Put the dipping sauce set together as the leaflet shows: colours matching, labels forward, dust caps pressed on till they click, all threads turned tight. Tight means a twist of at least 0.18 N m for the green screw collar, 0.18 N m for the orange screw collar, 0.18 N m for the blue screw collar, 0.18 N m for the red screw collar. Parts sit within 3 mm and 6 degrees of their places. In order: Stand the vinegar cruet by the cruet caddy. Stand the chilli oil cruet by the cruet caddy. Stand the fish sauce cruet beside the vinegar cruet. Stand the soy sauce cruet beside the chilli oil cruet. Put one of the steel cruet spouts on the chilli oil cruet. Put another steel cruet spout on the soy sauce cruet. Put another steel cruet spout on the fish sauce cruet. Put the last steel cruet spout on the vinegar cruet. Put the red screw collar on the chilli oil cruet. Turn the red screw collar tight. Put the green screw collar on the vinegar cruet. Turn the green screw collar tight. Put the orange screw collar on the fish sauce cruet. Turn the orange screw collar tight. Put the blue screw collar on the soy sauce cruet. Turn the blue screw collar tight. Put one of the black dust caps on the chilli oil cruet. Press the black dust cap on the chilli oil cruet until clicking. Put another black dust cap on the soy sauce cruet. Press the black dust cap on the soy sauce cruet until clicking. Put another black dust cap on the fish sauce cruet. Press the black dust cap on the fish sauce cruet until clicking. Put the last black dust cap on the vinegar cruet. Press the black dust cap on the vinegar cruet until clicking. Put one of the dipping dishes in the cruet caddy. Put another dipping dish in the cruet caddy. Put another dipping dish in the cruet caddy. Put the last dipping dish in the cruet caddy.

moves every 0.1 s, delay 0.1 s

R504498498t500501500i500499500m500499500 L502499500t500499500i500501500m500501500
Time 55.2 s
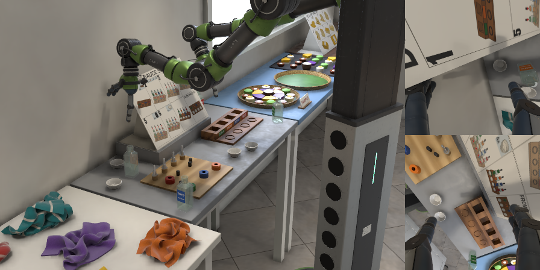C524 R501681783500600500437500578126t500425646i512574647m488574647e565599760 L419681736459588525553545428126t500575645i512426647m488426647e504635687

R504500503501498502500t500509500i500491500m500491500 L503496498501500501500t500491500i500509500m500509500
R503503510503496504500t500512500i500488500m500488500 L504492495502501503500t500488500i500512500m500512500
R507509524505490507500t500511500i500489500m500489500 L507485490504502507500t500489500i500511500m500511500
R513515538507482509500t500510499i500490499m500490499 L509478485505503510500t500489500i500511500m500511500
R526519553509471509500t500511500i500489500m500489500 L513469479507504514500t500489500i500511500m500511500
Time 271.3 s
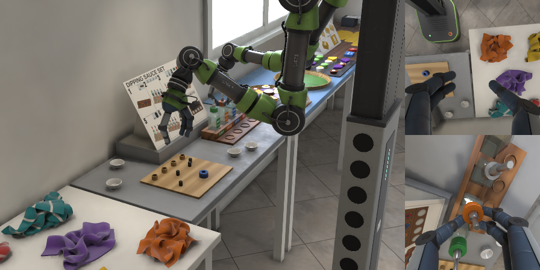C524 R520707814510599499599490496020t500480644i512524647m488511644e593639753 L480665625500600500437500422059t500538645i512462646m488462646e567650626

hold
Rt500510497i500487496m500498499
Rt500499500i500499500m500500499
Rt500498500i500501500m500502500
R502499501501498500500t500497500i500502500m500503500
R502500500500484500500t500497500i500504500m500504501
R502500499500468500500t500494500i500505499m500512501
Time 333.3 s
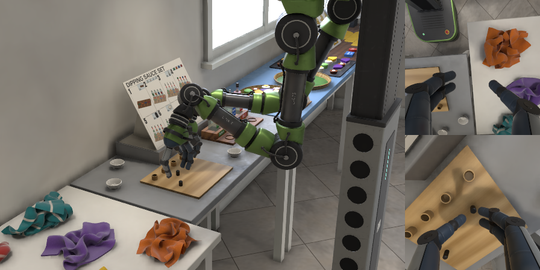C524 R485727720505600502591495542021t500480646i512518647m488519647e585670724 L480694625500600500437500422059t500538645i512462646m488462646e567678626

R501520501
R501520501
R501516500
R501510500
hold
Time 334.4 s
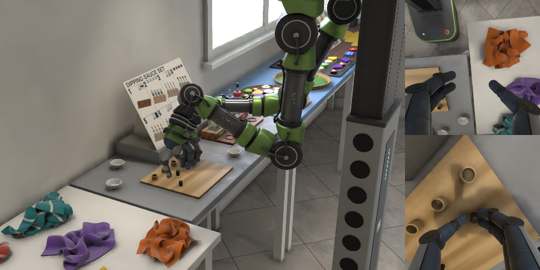C524 R485736720505600502591495542014t500484646i512515647m488515647e585670724 L480694625500600500437500422059t500538645i512462646m488462646e567678626

Rt500504498i500497499m500497498
Rt500502499i500499500m500498499
Rt500503500i500498500m500497500
R501498500t500502500
R501493500
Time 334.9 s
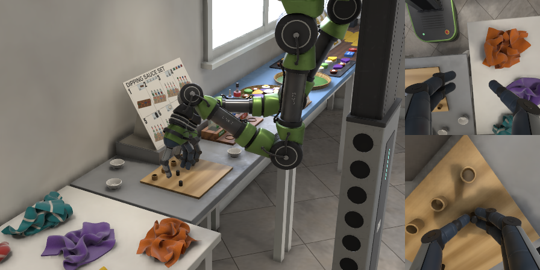C524 R485736720505600502591495542008t500487645i512512646m488512646e585670724 L480694625500600500437500422059t500538645i512462646m488462646e567678626

R502486501m500497499
R503475502i500499500
R506467506500502500500
R514464518500505500500t500502499
R525465531500508500500
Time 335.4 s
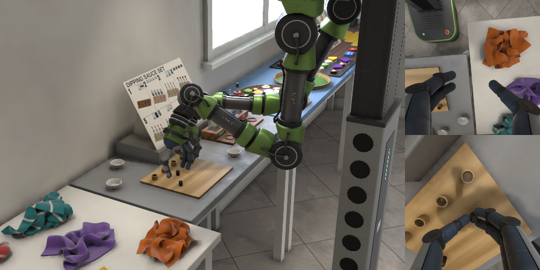C524 R486727722504600502591495541007t500488645i512512646m488511646e587671724 L480694624500600500437500422059t500538645i512462646m488462646e567678626

R535466545500512500500
R542465554500514499500
R546463559500516499500
R546463561500517499500
R545464563500517499500
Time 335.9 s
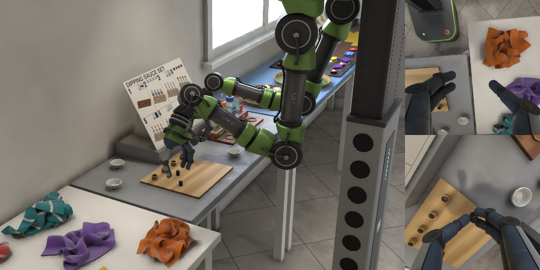C524 R500713741505600501597495524006t500488644i512511646m488511646e598675728 L481694625500600500437500422059t500538645i512462646m488462646e567678626

R543465565500517499500
R541467568500517499500
R538469571501517499500
R534472574501518499500
R530475576501518500500
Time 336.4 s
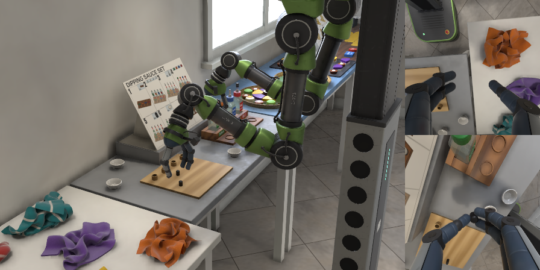C524 R515700766505600499600495502006t500488644i512511646m488511646e602675732 L480694625500600500437500422059t500538645i512462646m488462646e567678626

R525478579500518500500
R522481580500517500500
R519484582501517499500
R517486582501517499500
R515486580501517499500
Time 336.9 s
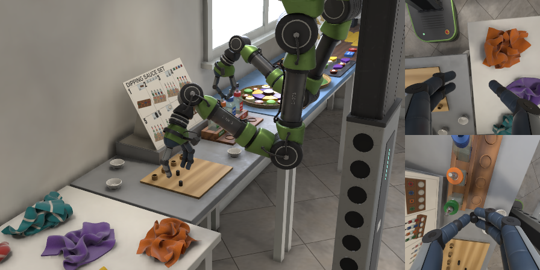C524 R524692799505600498597495477006t500488644i512511646m488511646e598672745 L480694625500600500437500422059t500538645i512462646m488462646e567678626

R514487576501516500500
R512492564501513500500
R510499550501510500500
R506507531501507500500
R504511516
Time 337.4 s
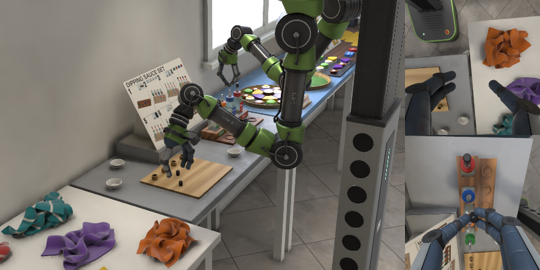C524 R529688830505600497590494456006t500488644i512511646m488511646e592664762 L481693625500600500437500422059t500538645i512462646m488462646e567678626

R501509506
R501505501
hold
hold
hold
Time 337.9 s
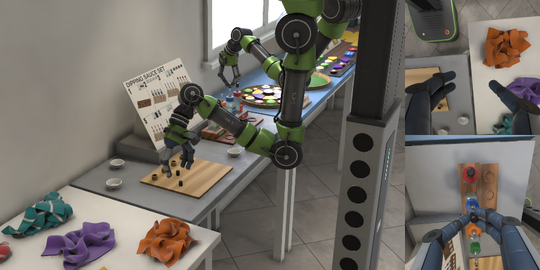C524 R529691833505600498589495454006t500488644i512511646m488511646e592664762 L481693625500600500437500422059t500538645i512462646m488462646e567678626

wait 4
R500499498
hold
hold
hold
R501501498499500498500
R500503498498500497500
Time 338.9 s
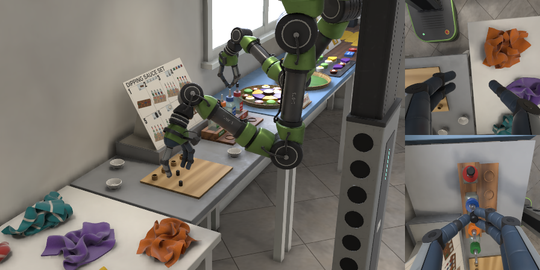C524 R529691832505600498589495454006t500488644i512511646m488511646e592664762 L481693625500600500437500422059t500538645i512462646m488462646e567678626

R500506499497500497500
R500509499
R501511499
R501510499
R501508499
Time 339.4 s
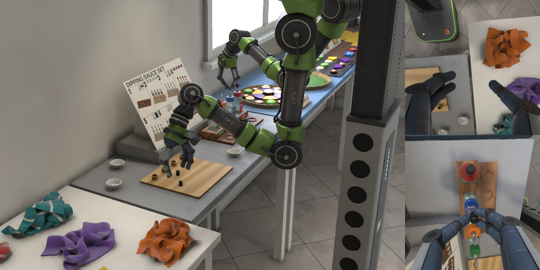C524 R529695832508600495589491454006t500488644i512511646m488511646e591663763 L481693625500600500437500422059t500538645i512462646m488462646e567678626

hold
R501501499
hold
hold
Rt500501500
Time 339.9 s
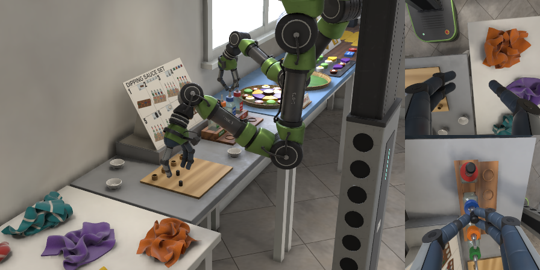C524 R529696832508600495589491455006t500488644i512512646m488511646e592664762 L481693625500600500437500422059t500538645i512462646m488462646e567678626

Rt500501500m500499500
Rt500499500i500501500m500501500
Rt500498500i500503500m500503500
R501501499t500496500i500504500m500504500
R500502499t500495500i500505500m500505500
R500503499i500504500m500505500
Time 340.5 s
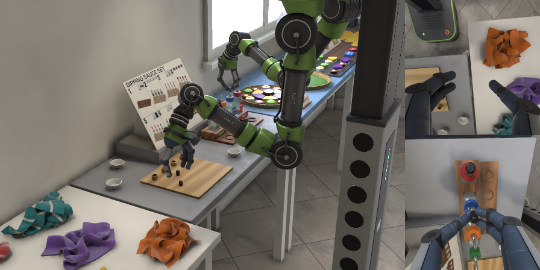C524 R529696832508600495589491454010t500486645i512514646m488513646e592664762 L481693625500600500437500422059t500538645i512462646m488462646e567678626

Rt500497500m500504500
R501496500501500501500i500502500
R502488499502500502500t500498501
R505480498502500503500
R508477495502500503500
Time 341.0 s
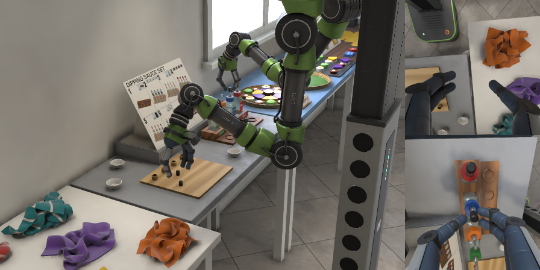C524 R529696832507600496589492454019t500482645i512518646m488518646e592664762 L481693625500600500437500422059t500538645i512462646m488462646e567678626

R513483493502500502500
R516494491
R513504492
R508511495
R503513498
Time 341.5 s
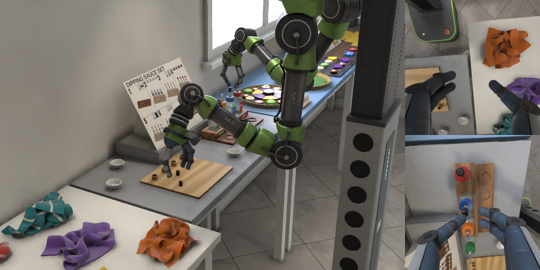C524 R533692830504600498589495454021t500480646i512518646m488518646e596667759 L481693625500600500437500422059t500538645i512462646m488462646e567678626

R501514499
R502514499
hold
Rt500495502
Rt500494503
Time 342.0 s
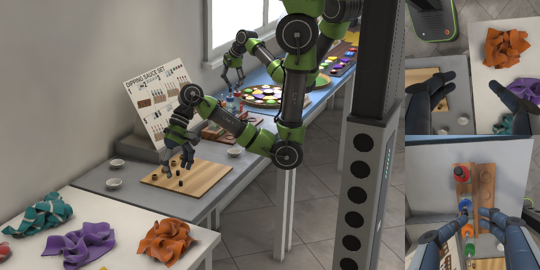C524 R533693830503600499589497454017t500484643i512518646m488518646e596667758 L481694624500600500437500422059t500538645i512462646m488462646e567678626

Rt500493503
Rt500493504
Rt500492504
R503508498
R503502498t500492504
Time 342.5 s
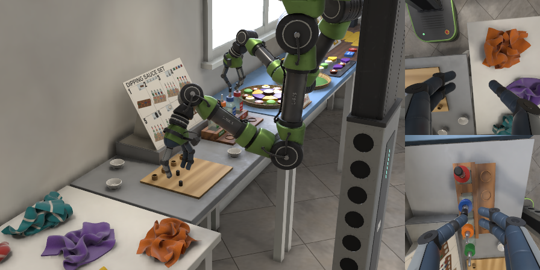C524 R533692830503600500589498454019t500482644i512518646m488518646e596667758 L481694624500600500437500422059t500538645i512462646m488462646e567678626

R502492498t500492504
R501479498t500492503
R498475492499498499500
R496480481499496499500t500502499
R492495464499492500500t500505498
